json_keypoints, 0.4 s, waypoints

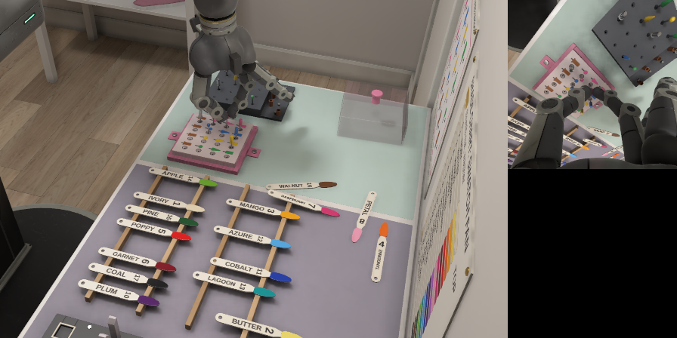R 531 112 63, 6 5 -100, 72 69 8, 0, tips 0 -13 177, 30 116 165, 0 10 179, -30 116 165. Base. Camera 799 -741 739, -18 71 -68, 96 26 3
{"arm": {"points": [524.6, 105.2, 182.4, 524.0, 104.8, 62.0, 538.6, 118.6, 63.5], "thumb": [0.0, -13.4, 176.6], "index": [30.3, 115.7, 164.7], "middle": [0.0, 10.1, 178.8], "ring": [-30.3, 115.7, 164.7]}, "base": [0.0, 0.0, 0.000]}

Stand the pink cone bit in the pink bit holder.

{"arm": {"points": [524.6, 105.4, 173.7, 524.1, 104.9, 53.3, 538.7, 118.9, 54.9], "thumb": [0.0, -10.1, 175.5], "index": [30.3, 119.0, 161.9], "middle": [0.0, 4.6, 176.8], "ring": [-30.3, 119.0, 161.9]}}
